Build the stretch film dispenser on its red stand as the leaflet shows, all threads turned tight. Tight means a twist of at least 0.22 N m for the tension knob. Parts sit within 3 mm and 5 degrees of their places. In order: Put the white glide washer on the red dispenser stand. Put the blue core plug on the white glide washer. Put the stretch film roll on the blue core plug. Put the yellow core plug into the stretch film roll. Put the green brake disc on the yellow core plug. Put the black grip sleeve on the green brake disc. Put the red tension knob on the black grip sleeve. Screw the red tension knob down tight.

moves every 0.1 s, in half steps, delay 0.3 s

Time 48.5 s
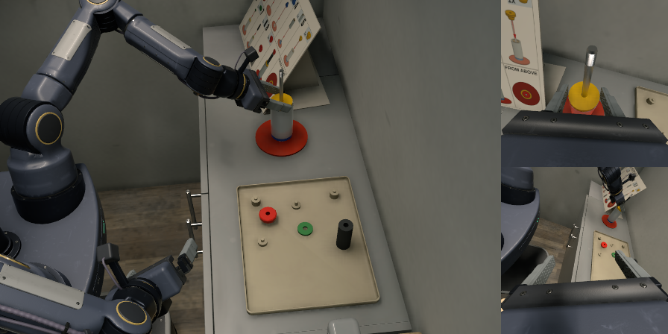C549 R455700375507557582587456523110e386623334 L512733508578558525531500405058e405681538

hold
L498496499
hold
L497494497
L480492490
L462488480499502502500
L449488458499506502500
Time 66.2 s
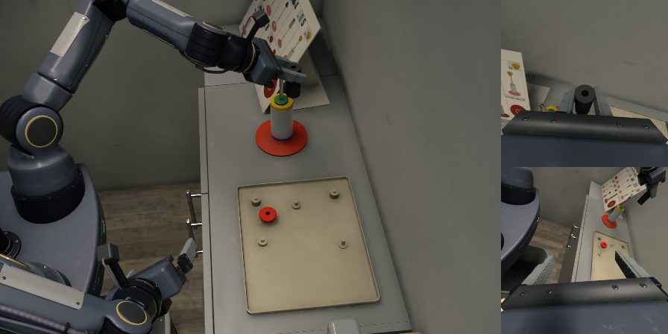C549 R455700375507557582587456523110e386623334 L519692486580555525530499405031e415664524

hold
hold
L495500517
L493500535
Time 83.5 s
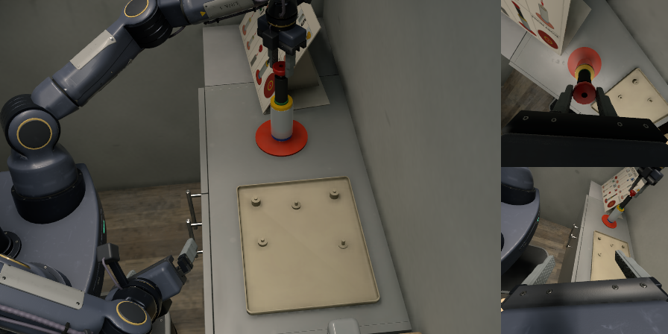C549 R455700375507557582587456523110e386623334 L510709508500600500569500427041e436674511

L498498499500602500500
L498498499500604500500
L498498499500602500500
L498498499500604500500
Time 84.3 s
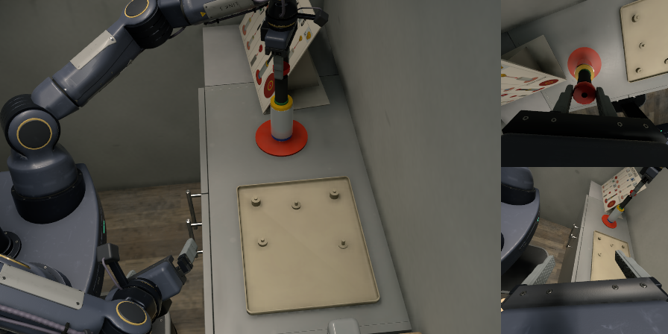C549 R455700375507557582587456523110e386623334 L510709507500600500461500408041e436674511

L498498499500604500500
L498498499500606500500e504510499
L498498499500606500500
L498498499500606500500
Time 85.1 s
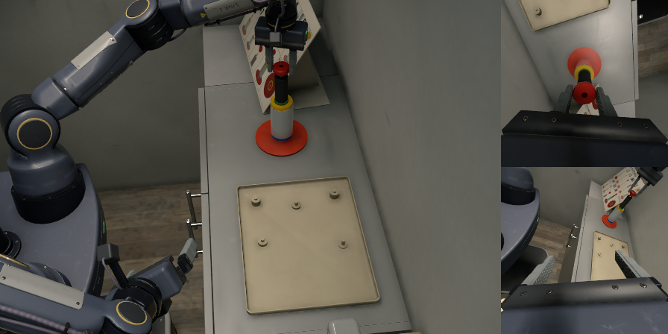C549 R455700375507557582587456523110e386623334 L510709507500600500406500535041e436676512

L498498499500606500500
L498498499500582500500
L498498499500540500500
L498498499500512500500
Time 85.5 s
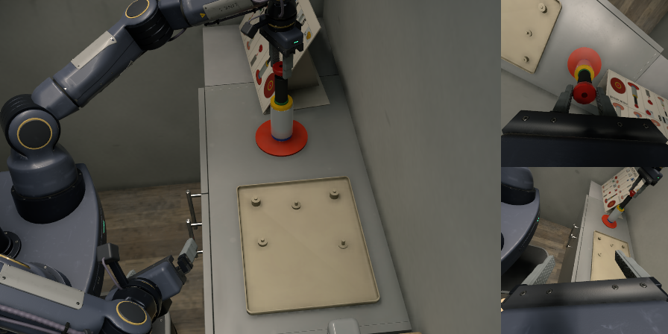C549 R455700375507557582587456523110e386623334 L510709507500600500456500590041e436676512

hold
hold
L498498499500498500510
hold
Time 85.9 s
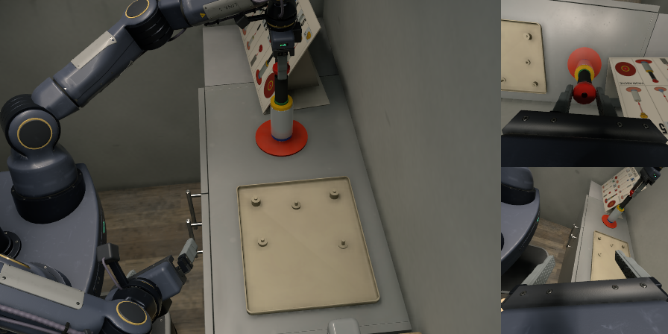C549 R455700375507557582587456523110e386623334 L510709507500600500492500600041e436676512

L498498499500496500500
L498498499500488500500
L498498499500452500500
L498498499500414500500
L498498499500394500500
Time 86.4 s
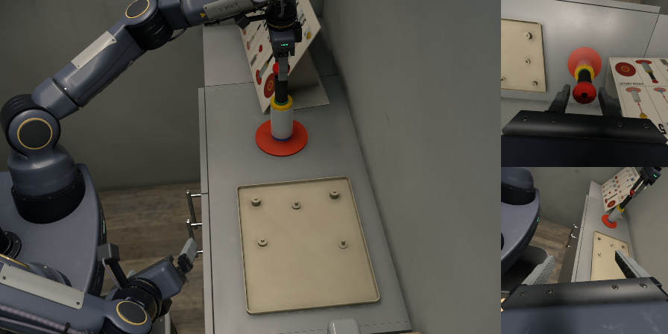C549 R455700375507557582587456523110e386623334 L510709507500600500489500599051e436676512

L498498499500388500500
L499498498501388498500e502504501
L499498498501388498500
L496500499500390500500
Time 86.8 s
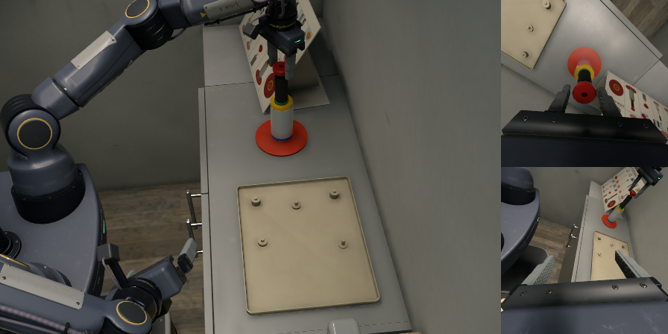C549 R455700375507557582587456523110e386623334 L510709507500600500434500575051e436675511

L498498501500388500500
L498498499500388500500
L498498499498388499500
L498498499499388498500
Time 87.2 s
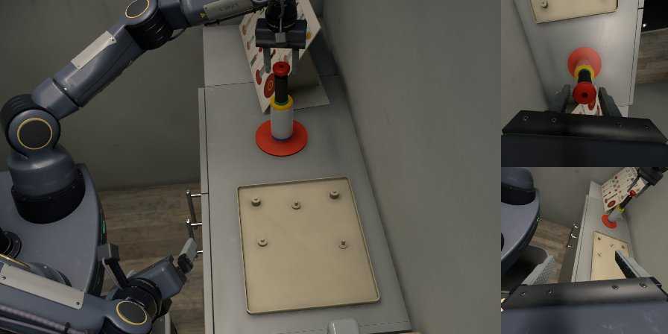C549 R455700375507557582587456523110e386623334 L510709507500600500400500503051e436675512

L498498499501390498500
L498498499500390500500
L498498499500390500500
L498498499500390500500e505504497
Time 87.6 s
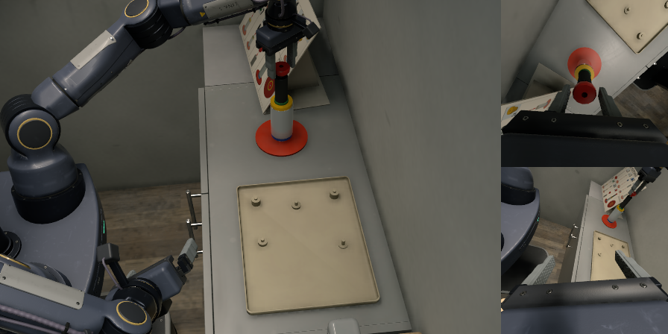C549 R455700375507557582587456523110e386623334 L510709507500600500430500429051e435675512

L498498499500388500500
L498500499500390500500
L498498501500388500500
L498498499500388500500
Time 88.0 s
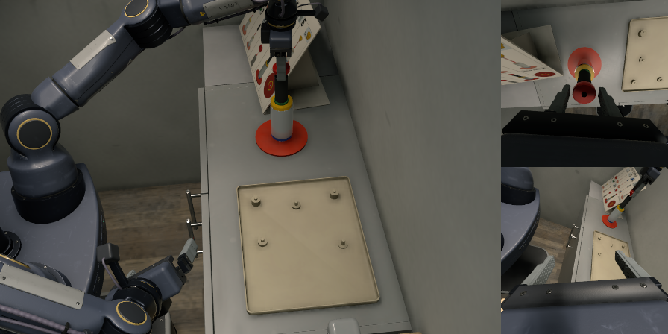C549 R455700375507557582587456523110e386623334 L510709507500600500502500400051e436674511

L498498499500386500500
L496500499500388500500
L496500501500388500500
L496498501500390500500
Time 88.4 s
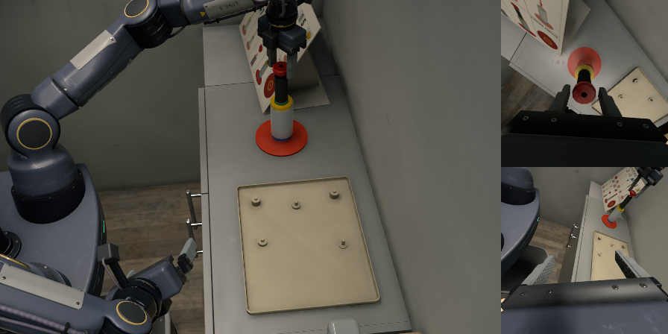C549 R455700375507557582587456523110e386623334 L510709507500600500574500433051e436674511

L498498499500390500500
L498498499500388500500
L498498499500390500500e502504499
L496498499500388500500
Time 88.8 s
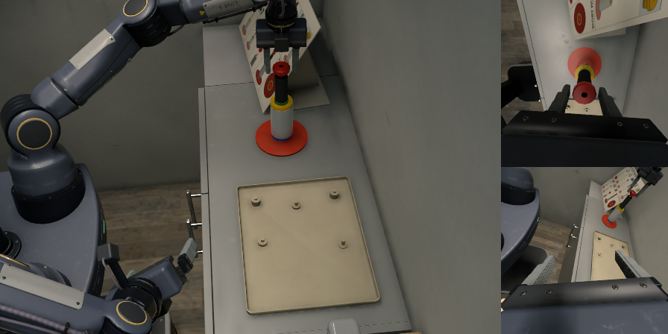C549 R455700375507557582587456523110e386623334 L510709508500600500600500509051e435673511

L496500499500396500500
L498498499500434500500
L498498499500476500500
hold
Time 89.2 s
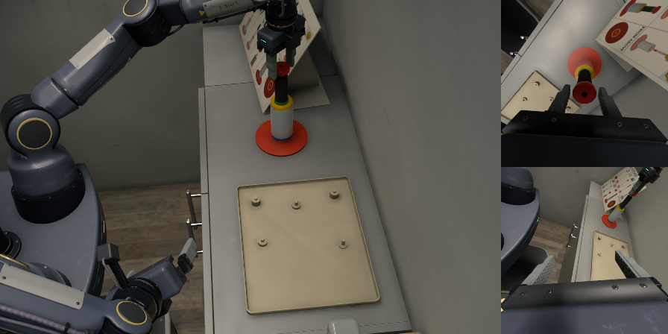C549 R455700375507557582587456523110e386623334 L510709507500600500562500578051e435673511

hold
L498498499501500498476
hold
L498498499500500500500
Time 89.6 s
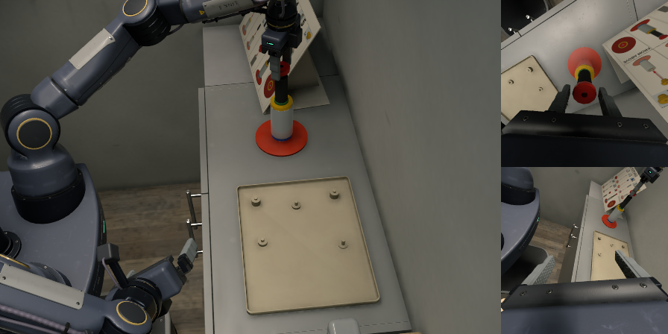C549 R455700375507557582587456523110e386623334 L510709507500600500546500589051e435672511

hold
L498498499500508500500
L498498499500546500500
L498498499500588500500
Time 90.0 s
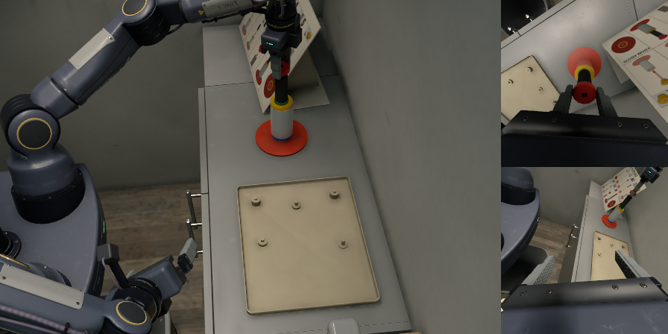C549 R455700375507557582587456523110e386623334 L510709507500600500546500589041e435672511

L498498499500608500500
L496498499500612500500
L496498499500614500500
L496498499500616500500
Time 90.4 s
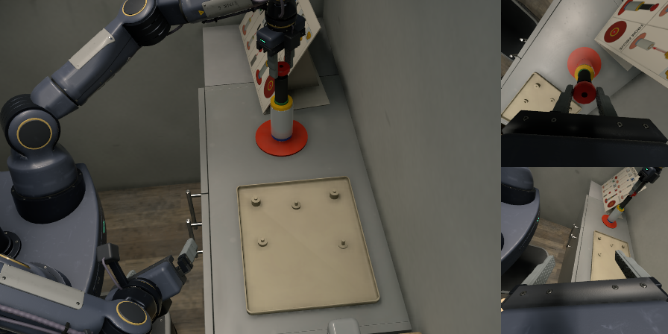C549 R455700375507557582587456523110e386623334 L510709507500600500578500562041e435672511

L496498499500614500500
L496498499500612500500
L496498499502616501500
L496498499502616501500
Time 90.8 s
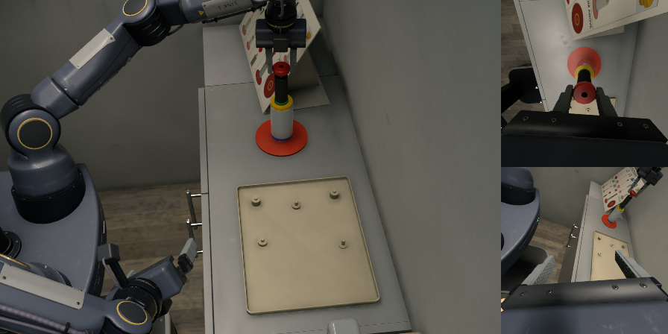C549 R455700375507557582587456523110e386623334 L510710507500600500599500485041e435673512

L496498499500614500500
L496498499500614500500e506510500
L496498499502614501500
L496498499502614501500
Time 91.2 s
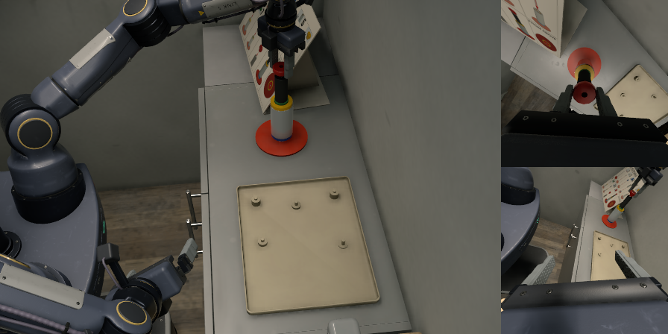C549 R455700375507557582587456523110e386623334 L510710507501600500563500423041e435673512

L496498501502616501500
L496498501502614501500
L496498501502612501500
L498498501502616501500
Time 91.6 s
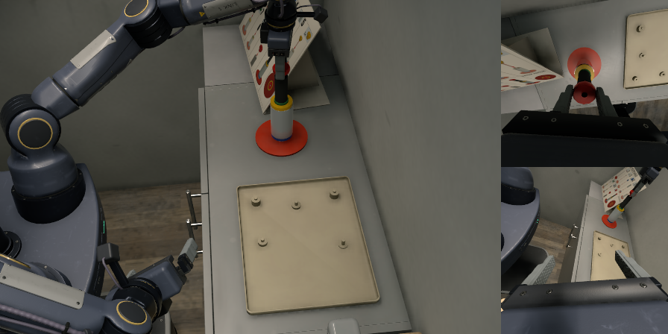C549 R455700375507557582587456523110e386623334 L510710507500600500475500403041e435675512

L498498501502612501500
L498498501502614501500
L498498501501612498500
L498498501501614498500
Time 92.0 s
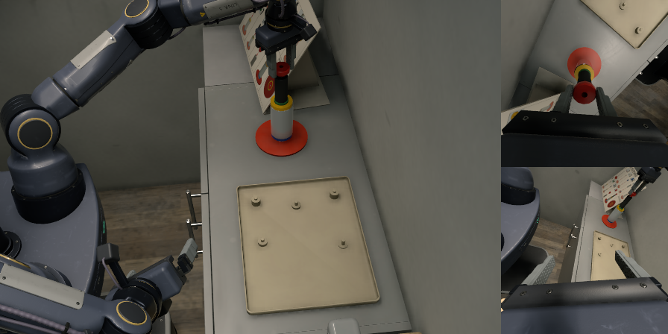C549 R455700375507557582587456523110e386623334 L510710507500600500412500453041e435675512

L498498499500612500500
L498498499500614500500
L498498499501614498500e501508502
L498498499500612500500
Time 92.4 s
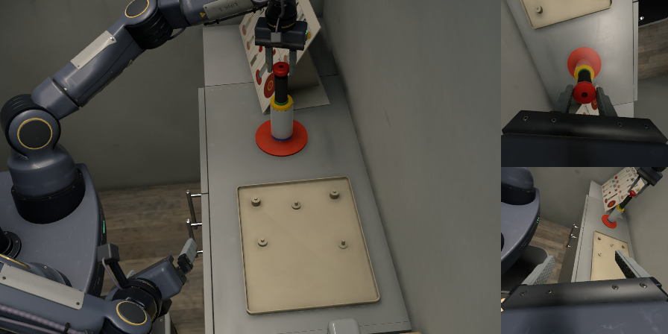C549 R455700375507557582587456523110e386623334 L510710507500600500406500533041e436675512

L498498499500610500500
L496498499500596500500e504514501
L496498499500556500500
L496498499500518500500
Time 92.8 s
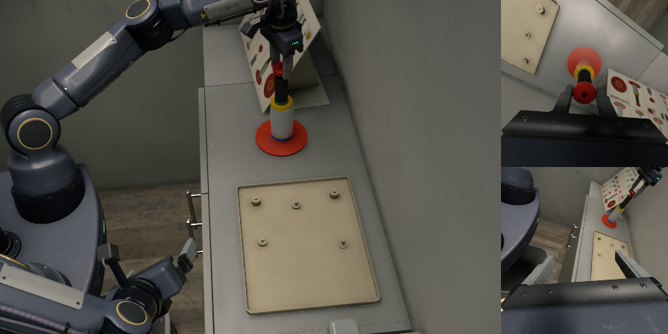C549 R455700375507557582587456523110e386623334 L510710507500600500460500592041e436676512

hold
hold
L496498499500500500510
L496498499500498500500
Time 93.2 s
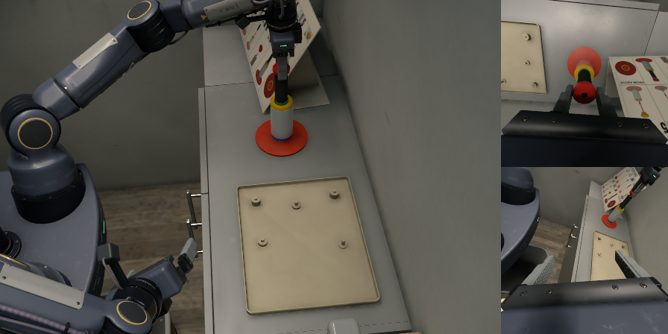C549 R455700375507557582587456523110e386623334 L510710507500600500493500600041e436678512

L496498499500496500500
L496498499500488500500e496490499
L498498499500452500500
L500498500498414499500
L498500499498394499500
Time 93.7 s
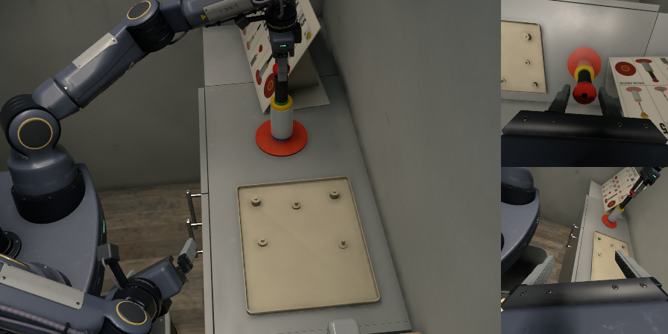C549 R455700375507557582587456523110e386623334 L510710507500600500491500600051e436678512

L498500501500388500500
L498498501500390500500
L498498499501390498500
L498498499501390498500
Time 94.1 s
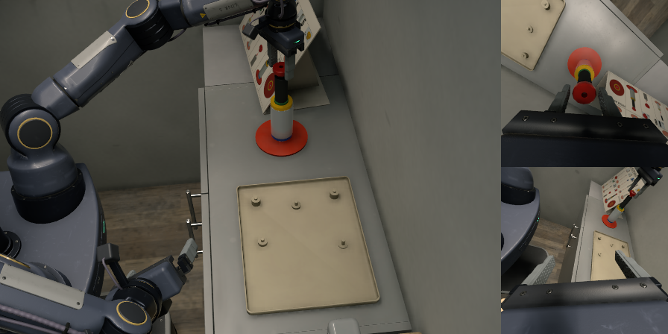C549 R455700375507557582587456523110e386623334 L510710507500600500435500576051e436676512

L498498501500388500500
L498498499498390499500
L496498499500390500500
L496498501500388500500e500504500
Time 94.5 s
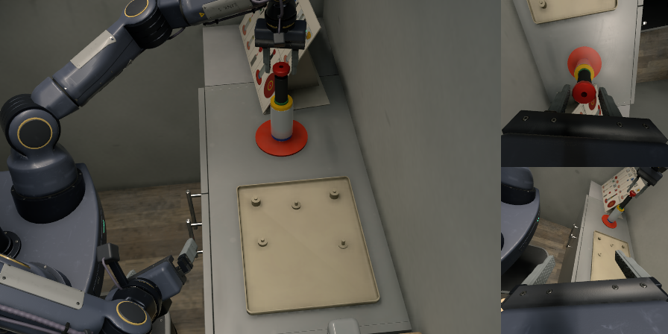C549 R455700375507557582587456523110e386623334 L510710508500600500400500505051e435675512

L498498499500390500500
L498500499500392500500
L498498499501392498500
L496498499501390498500
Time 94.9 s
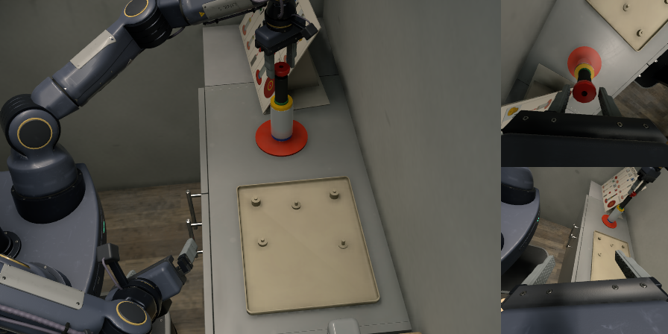C549 R455700375507557582587456523110e386623334 L510710508500600500427500431051e435675512

L496498499500388500500
L496498499500390500500
L498498499500390500500
L498498499500392500500
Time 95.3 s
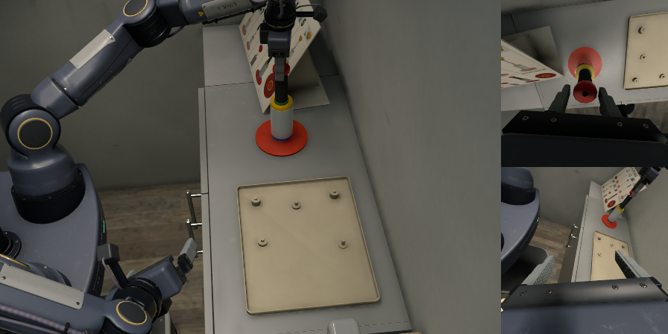C549 R455700375507557582587456523110e386623334 L510710508500600500499500400051e435674512

L499498498500390500500e501504498
L497498497501392498500
L496500499500388500500
L498498499500390500500
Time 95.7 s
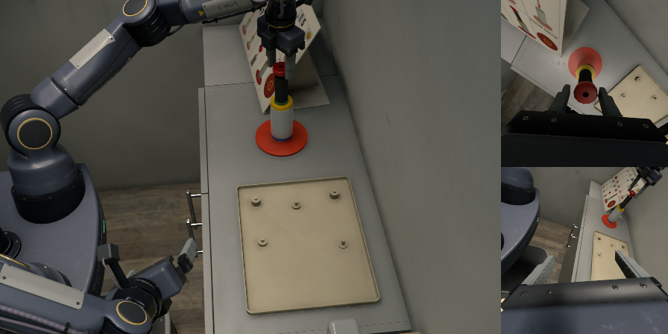C549 R455700375507557582587456523110e386623334 L510710508500600500564500424051e435673512

L498498499498388499500
L498498499501388498500
L498498499500390500500
L499498498500390500500
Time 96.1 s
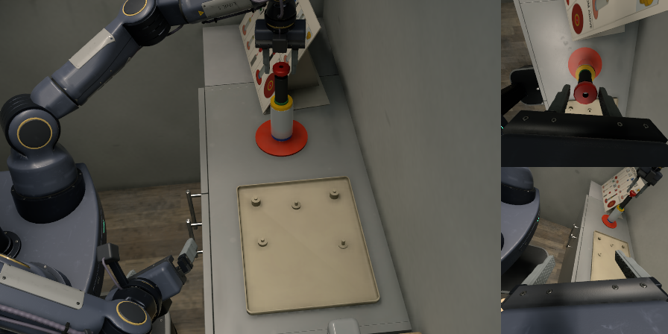C549 R455700375507557582587456523110e386623334 L510710507500600500600500503051e435673512

L498498499500396500500
L498498499500436500500
L498498499498474499500
hold
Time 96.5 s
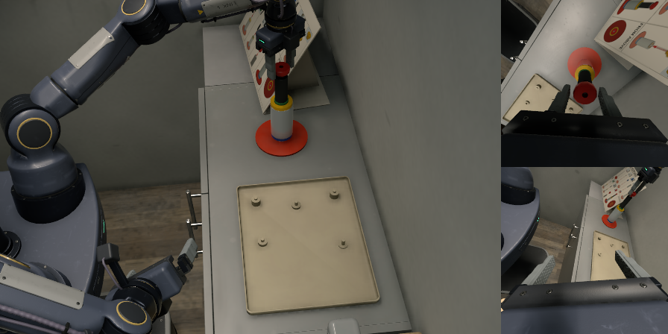C549 R455700375507557582587456523110e386623334 L510710507500600500568500574051e434672512

hold
L498498499500500500476
hold
hold
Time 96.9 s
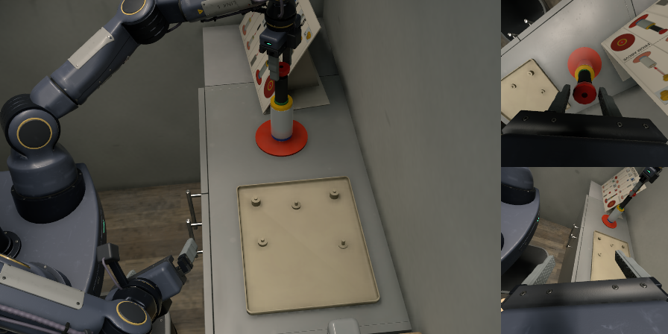C549 R455700375507557582587456523110e386623334 L510710508500600500551500586051e434671512

hold
hold
hold
L496500499500508500500e502508501
L496500499500546500500e504510501
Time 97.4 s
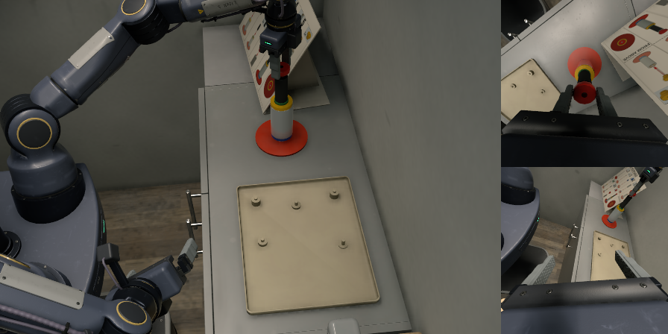C549 R455700375507557582587456523110e386623334 L510710508500600500551500586041e434671511

L496500499502588501500
L496500499502608501500
L496500499500614500500
L498500499500616500500
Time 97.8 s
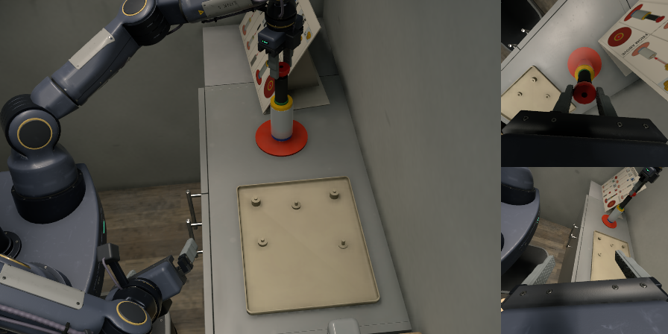C549 R455700375507557582587457523110e386623334 L510710508500600500562500578041e434672512

L496500499500614500500
L496500499500612500500
L496500499500614500500
L496500499500614500500
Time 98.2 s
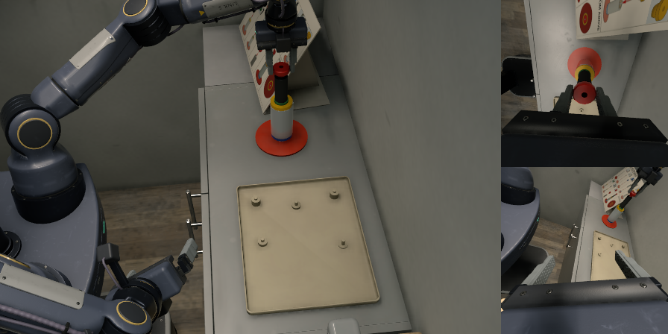C549 R455700375507557582587456523110e386623334 L510710508500600500600500500041e435673512

L496500499500614500500
L496500499500614500500
L496500499500612500500
L496500499500612500500e504512501
